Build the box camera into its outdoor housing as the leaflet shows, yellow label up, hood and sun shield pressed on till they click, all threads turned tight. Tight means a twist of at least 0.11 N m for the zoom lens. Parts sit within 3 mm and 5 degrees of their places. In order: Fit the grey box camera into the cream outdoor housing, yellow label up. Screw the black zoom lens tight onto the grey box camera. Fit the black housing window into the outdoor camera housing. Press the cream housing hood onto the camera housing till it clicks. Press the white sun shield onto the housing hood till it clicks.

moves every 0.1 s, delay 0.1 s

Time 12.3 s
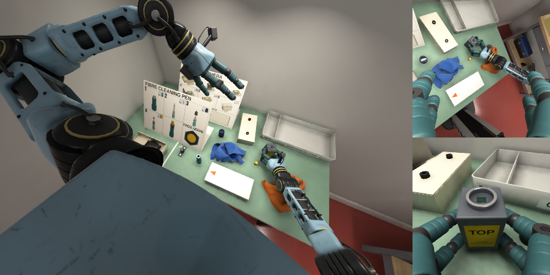C558 R592678335504544590600500495041t519472630i519529631m481529631r481472631e582607225 L516573336566573485548443434112t519566631i519434631m481434631r481566631e407544319 E539559

L553574452447486485500e523544520
L545576450442478489500e520551513
L538568448432469495500e516557503
L530548454424465501500e511553495
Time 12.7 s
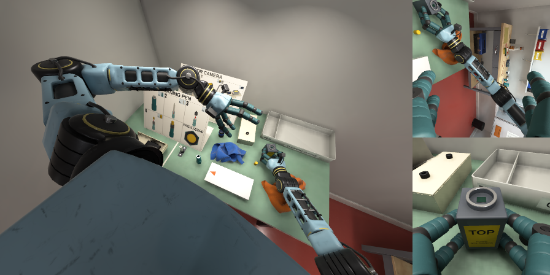C558 R591678335504544590600500495041t519472630i519529631m481529631r481472631e582607225 L534596320581543459542410489112t519566631i519434631m481434631r481566631e415557327 E539559

L522529466420465507500e506544490
L516519479421467512500e503535488
L512522486418467517500e501532485
L513534489410465523500
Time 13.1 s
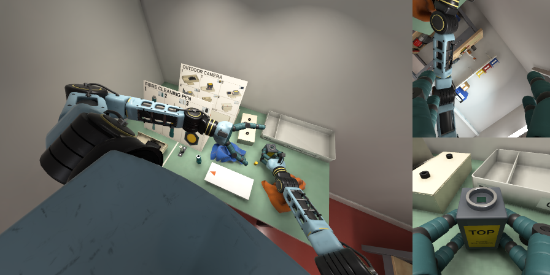C558 R591678335504544590600500495041t519472630i519529631m481529631r481472631e582607225 L542606310594515469534445576112t519566631i519434631m481434631r481566631e418573325 E539559

L516541492407464525500
L520538499413464522500e511553467
L522527510422463516500e514551464
L520517523428459510500e516548460
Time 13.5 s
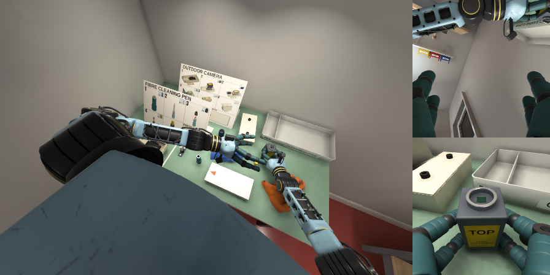C558 R592678335504544590600500495041t519472630i519529631m481529631r481472631e582607225 L548618309598520492498545589112t519566631i519434631m481434631r481566631e419587317 E539559

L514512534429454506500e517544456
L504512540428450503500e517540452
L493515541429447500500e518535450
L482519539431445498500e518531448
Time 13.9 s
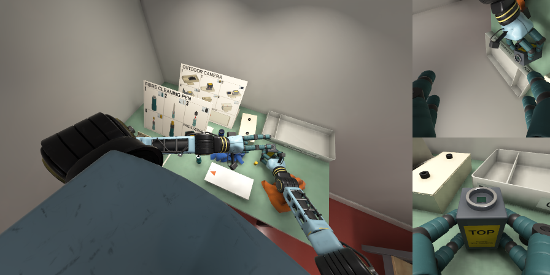C558 R591678336504544590600500495041t519472630i519529631m481529631r481472631e582607225 L552623320592533520463592516112t519566631i519434631m481434631r481566631e424602304 E539559

L472524534435444497500e518526448
L465528529439444496500e517521449
L459531522444444495500e517516451
L456531515449446496500e517512454
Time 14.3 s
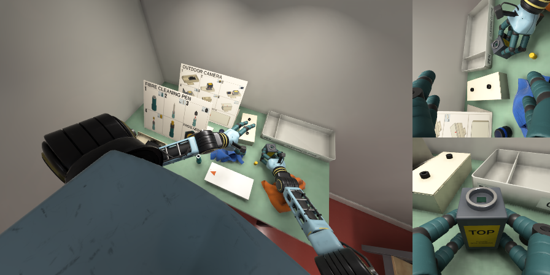C558 R591678336504544590600500495041t519472630i519529631m481529631r481472631e582607226 L543632332574555540484571431112t519566631i519434631m481434631r481566631e429610288 E539559

L455531508455449497500e516508458
L457529502461453498500e515506463
L460526497466457499500e514504467
L464522494472462499500e513502472
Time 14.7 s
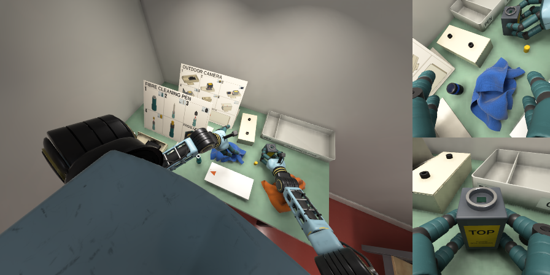C558 R591678336504544590600500495041t519472630i519529631m481529631r481472631e582607226 L528643334552574541534526410112t519566631i519434631m481434631r481566631e434613274 E539559

L469518493477468500500e511501477
L475514494483475501500e509500483
L482510495488481501500e507500489
L489506496493488501500e505500494
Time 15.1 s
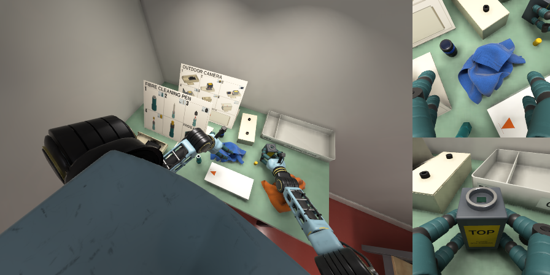C558 R591678336504544590600500495041t519472630i519529631m481529631r481472631e582607226 L518650332539585536564503423112t519566631i519434631m481434631r481566631e437614265 E539559

L494502498e503501497
L497500499
hold
hold
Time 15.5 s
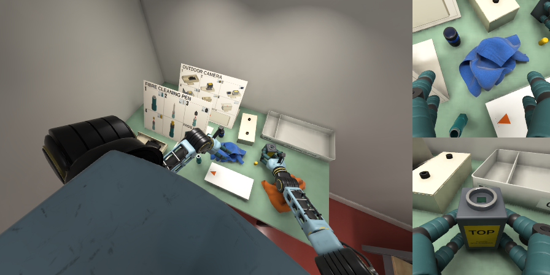C558 R591678336504544590600500495041t519472630i519529631m481529631r481472631e582607226 L515651332536587535570500429112t519566631i519434631m481434631r481566631e438614263 E539559

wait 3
L500499498
hold
Rt500525492i500460481m500460481
hold
hold
R496486496
R492472492
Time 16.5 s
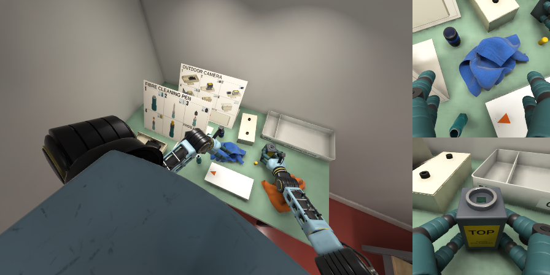C558 R591678336504544590600500495041t519472630i519529631m481529631r481472631e582607226 L515651331536587535570500429112t519566631i519434631m481434631r481566631e438614263 E539559

R483457482e485521447
R476449469e475522438
R472446459e468519435
R468447455
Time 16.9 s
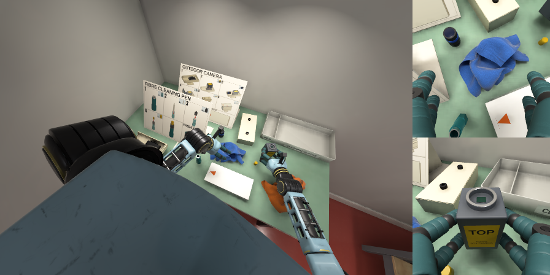C558 R585665329504545589600501496041t519472630i519529631m481529631r481472631e577613211 L515651331536587535570500429112t519566631i519434631m481434631r481566631e438614263 E539559

R465451453
R462456452
R459461450
R457467449
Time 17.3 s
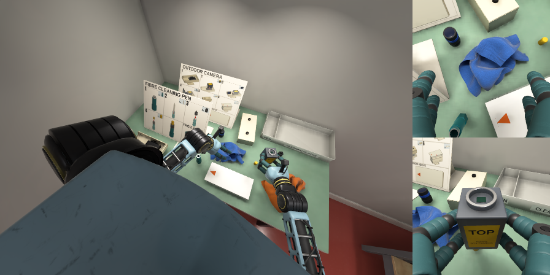C558 R574649314504544589600500495041t519472630i519529631m481529631r481472631e565616191 L516651332536587535570500429112t519566631i519434631m481434631r481566631e438614263 E539559

R459474451
R463482456
R469489465
R476494474
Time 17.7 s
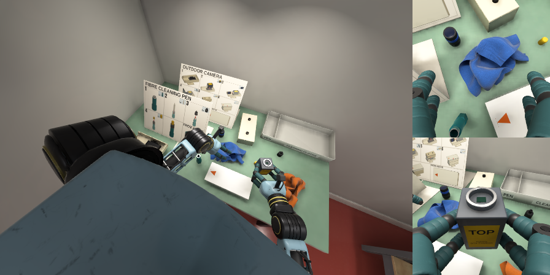C558 R562641298505544590600499495041t519472630i519529631m481529631r481472631e554612174 L516651332536587535570500429112t519566631i519434631m481434631r481566631e438614264 E539559

R484497485
hold
R496499498
hold
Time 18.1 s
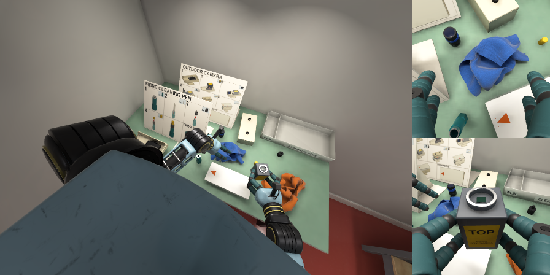C558 R558640293505544590600500495041t519472630i519529631m481529631r481472631e548609168 L516651332536587535570500429112t519566631i519434631m481434631r481566631e438614263 E539559

hold
hold
hold
hold
R499500499
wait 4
B500503506
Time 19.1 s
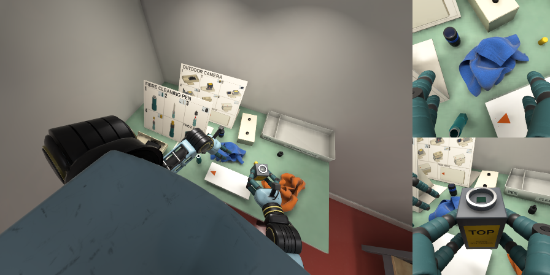C558 R557640293504544590600500495041t519472630i519529631m481529631r481472631e548609168 L516651332536587535570500429112t519566631i519434631m481434631r481566631e438614263 E539559

B499509515
B499515527
B498521538
B497527549
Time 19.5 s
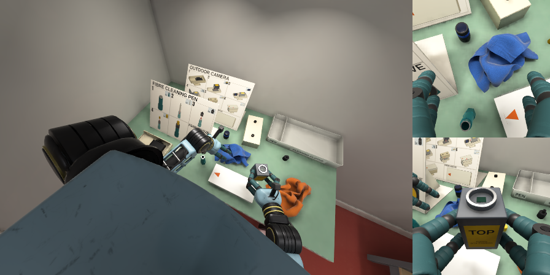C558 R556640293504544590600500495041t519472630i519529631m481529631r481472631e547609167 L515651332535587535570501429112t519566631i519434631m481434631r481566631e439614264 E539559

B496533557
B496537565
B496540571
B495542576
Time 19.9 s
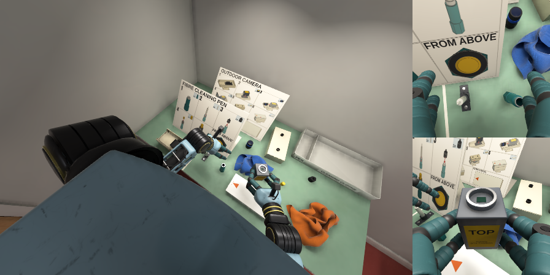C558 R557640293504544590600500495041t519472630i519529631m481529631r481472631e548609165 L515651332535587535570500429112t519566631i519434631m481434631r481566631e441614264 E539559

B494544579
B493545581
B494545581
B494544580
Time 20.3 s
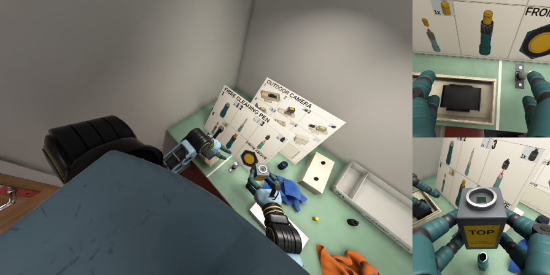C558 R557640293504544590600500495041t519472630i519529631m481529631r481472631e548609164 L515651331536587535570500429112t519566631i519434631m481434631r481566631e441614263 E539559

B495543576
L500499499500500500500 B495540571
B496536564
R500499498 L500499498 B496531557
